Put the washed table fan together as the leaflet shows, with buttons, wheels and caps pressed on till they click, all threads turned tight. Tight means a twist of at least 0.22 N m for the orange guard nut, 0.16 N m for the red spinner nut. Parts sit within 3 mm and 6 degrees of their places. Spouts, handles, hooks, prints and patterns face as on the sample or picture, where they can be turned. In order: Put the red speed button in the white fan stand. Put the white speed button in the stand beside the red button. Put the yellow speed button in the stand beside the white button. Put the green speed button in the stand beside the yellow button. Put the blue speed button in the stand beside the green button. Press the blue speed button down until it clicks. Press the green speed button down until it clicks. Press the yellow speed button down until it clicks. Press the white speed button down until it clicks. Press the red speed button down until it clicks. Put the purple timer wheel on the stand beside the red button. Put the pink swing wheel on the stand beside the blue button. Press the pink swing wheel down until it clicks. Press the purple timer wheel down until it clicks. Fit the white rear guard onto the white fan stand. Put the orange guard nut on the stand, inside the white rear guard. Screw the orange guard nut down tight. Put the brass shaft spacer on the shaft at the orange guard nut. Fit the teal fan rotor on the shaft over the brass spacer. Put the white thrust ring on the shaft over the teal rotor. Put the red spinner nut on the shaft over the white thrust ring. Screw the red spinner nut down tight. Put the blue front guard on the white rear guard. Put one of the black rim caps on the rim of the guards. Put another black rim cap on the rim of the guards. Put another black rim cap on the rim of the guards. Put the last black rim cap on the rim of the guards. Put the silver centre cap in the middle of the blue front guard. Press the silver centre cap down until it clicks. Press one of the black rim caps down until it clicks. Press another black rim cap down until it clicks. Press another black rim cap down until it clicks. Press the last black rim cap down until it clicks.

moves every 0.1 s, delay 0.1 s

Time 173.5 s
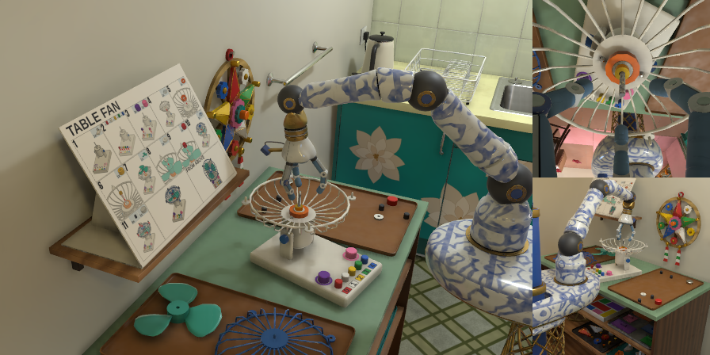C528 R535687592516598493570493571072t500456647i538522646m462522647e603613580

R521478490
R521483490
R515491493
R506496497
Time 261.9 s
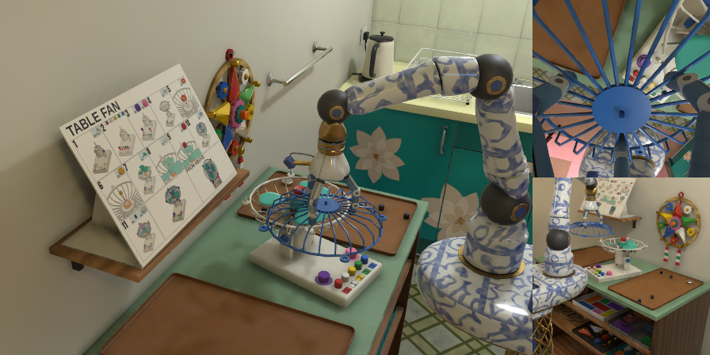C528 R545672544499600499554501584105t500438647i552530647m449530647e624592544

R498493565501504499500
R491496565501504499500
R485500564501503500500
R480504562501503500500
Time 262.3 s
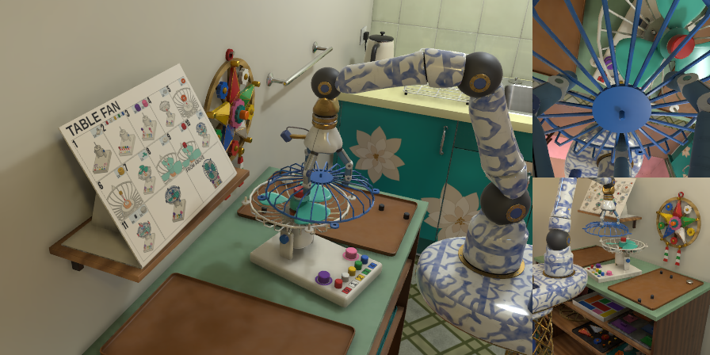C528 R542669572500600499558500581105t500438647i552531647m448531647e621593550

R479509553
R480515540501502500500
R486519524
R494520509
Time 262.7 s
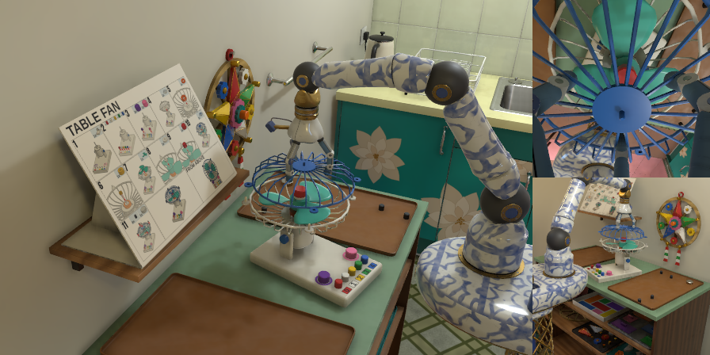C528 R533674592501600500561500579105t500438647i552531647m449531647e607601557

R499515501
hold
R500501499500500501500
hold
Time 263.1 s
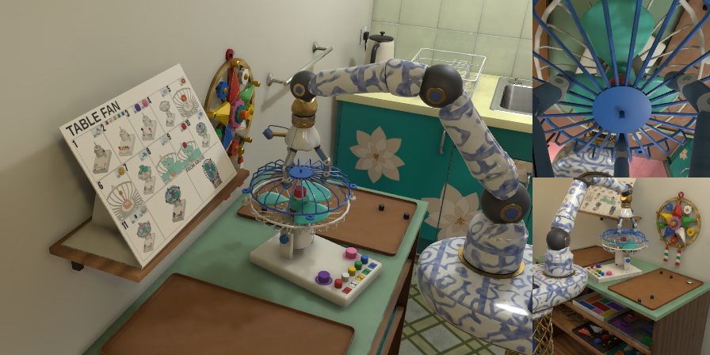C528 R532679593500600500561500579105t500438647i552531647m449531647e604603558

hold
R500504499
R499509498501500500500
R499511498
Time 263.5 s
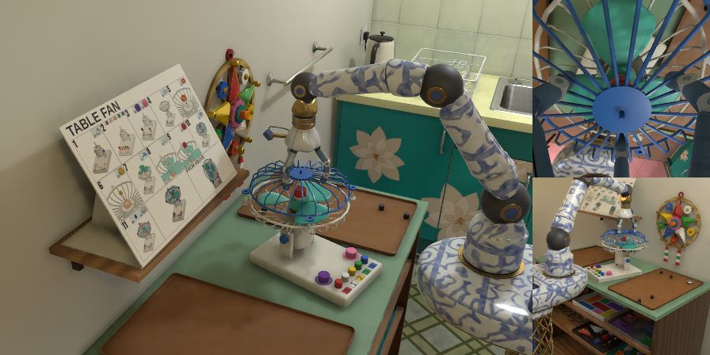C528 R532681593500600500561500579105t500438647i552531647m449531647e604603558

R500511499
R501511500
R500510500
R500505500
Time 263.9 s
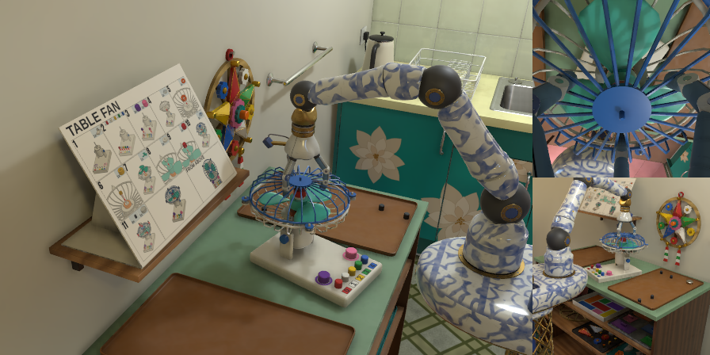C528 R532686592500600501561499579105t500438647i552531647m448531647e603603558

hold
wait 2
R500500500t500495501i506503500m494503500
Rt500489502i513507501m486507501
Rt500480500i518510500m482510500
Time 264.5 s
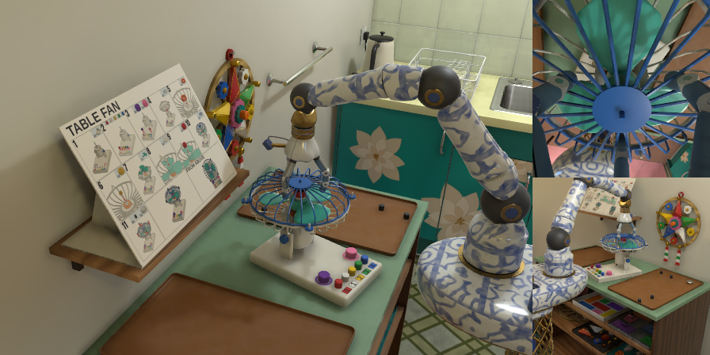C528 R532687592500600501561499579107t500438647i552531647m448531647e603603558

Rt500482498i516509498m484509498
Rt500488497i511506497m489506497
Rt500496499i503502499m497502499
Rt500501500i500499500
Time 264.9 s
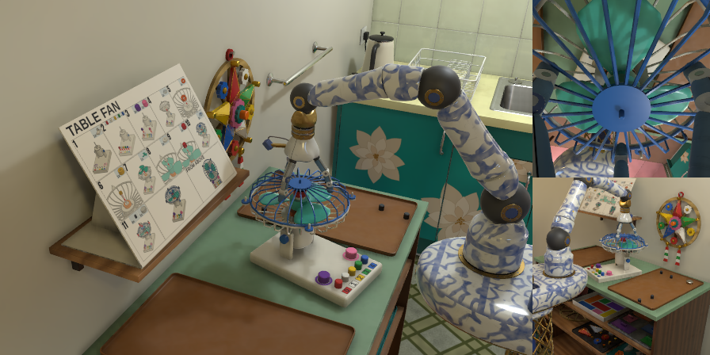C528 R532687592500600501561500579142t500417646i571541647m429541646e603603558

Rm502499501
Ri499499500
R500498500
R500489500
R500480500
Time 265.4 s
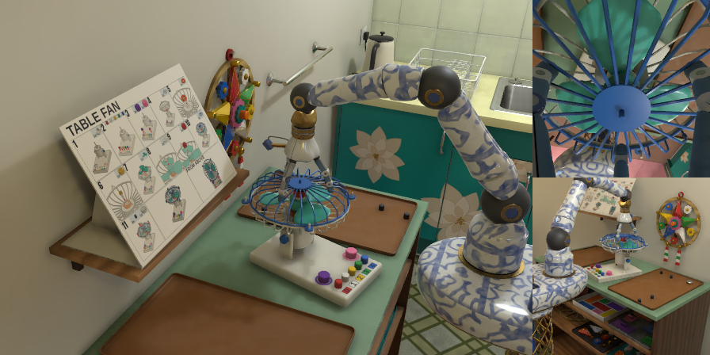C528 R532686592500600501561499579142t500419646i571541647m429541647e603603558

R500477500
R500480500
R500487500
hold
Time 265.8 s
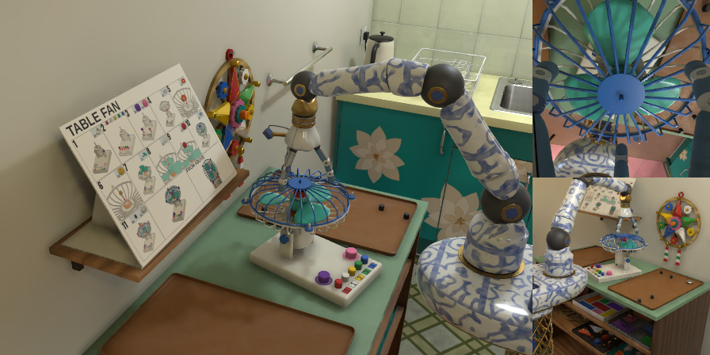C528 R532678592500600501561499579142t500419646i571541646m429541647e605602558

R500499500
hold
R501499501t500503500i497499500m502498500
R507499507499498500500t500509500i492496500m507496500
R514498514499496501500t500512500i489494500m510494500
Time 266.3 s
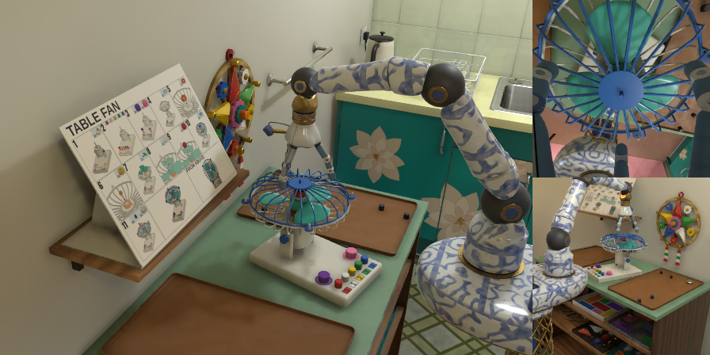C528 R532676592500600501561499579142t500419646i570540647m430541647e605602558

R519496520498494501500t500510500i490494500m509495499
R521495521498492501500t500507500i490494500m509495499
R522496521498491502500t500505500i490494500m509495500
R522498521498490502500t500505500i490494500m510494500
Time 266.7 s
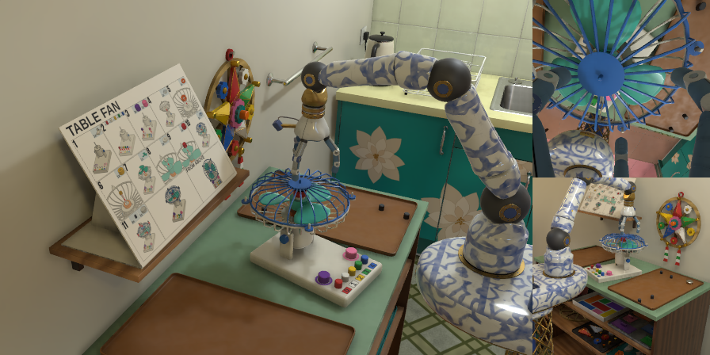C528 R539675600498600498554502584118t500433647i557533647m442534647e610600561

R522500521498490501500t500506500i490494500m511494500
R522502521498491502500t500507500i490494500m510494500
R522503521498491502500t500508500i490494500m510494500
R522504521499491502500t500508500i490494500m510494500
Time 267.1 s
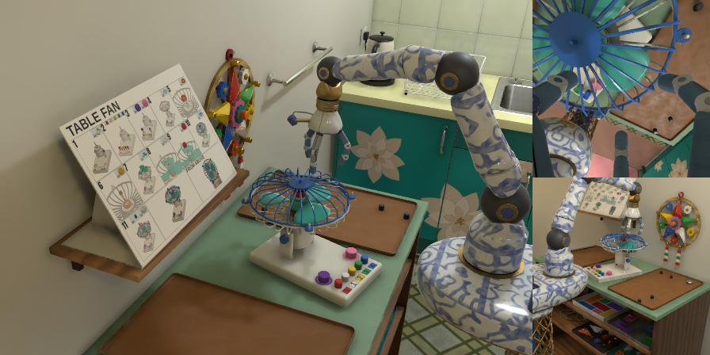C528 R548675609496600494541507591094t500440647i545526647m454527647e615597565

R521506520499493501500t500509500i490494500m510494500
R522507519499495501500t500509500i489494500m510494500
R521507519t500509500i489494500m510494500
R521508519500498500500t500512500i489494500m511494500
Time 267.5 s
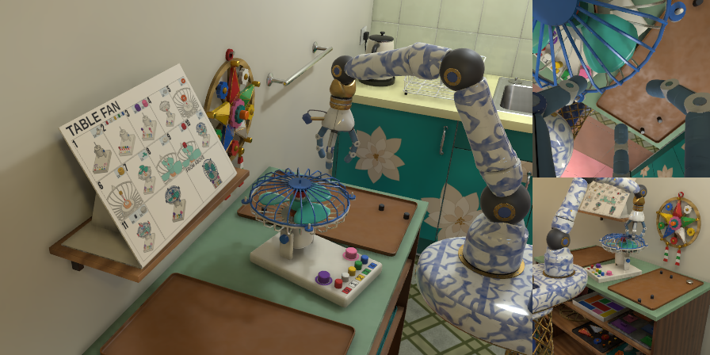C528 R557678618494599492530510595069t500451647i533519647m466520647e618596568

R521509519500499500500t500512500i490494500m511494500
R521511519t500512500i495497500m505497500
R521511519t500513500i496498500m505497500
R521512518t500507500m502499500
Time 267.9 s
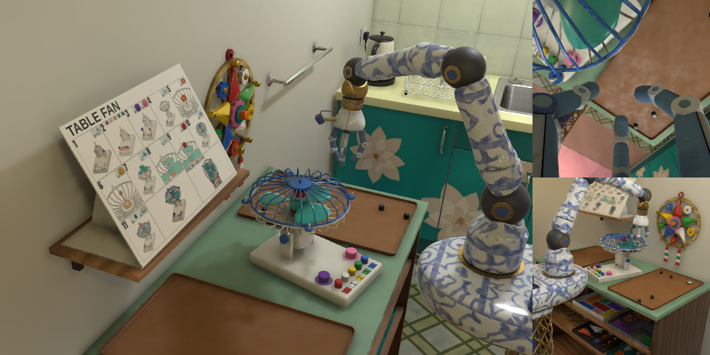C528 R566682626493599491529510595041t500465647i522512647m477513647e620596572

R521512518t500503499i494496498m508496498
R520512518t500503500i499500500m501499500
R520513517t500503499i498499499m502499499
R520514517t500507498i494497497m505497497
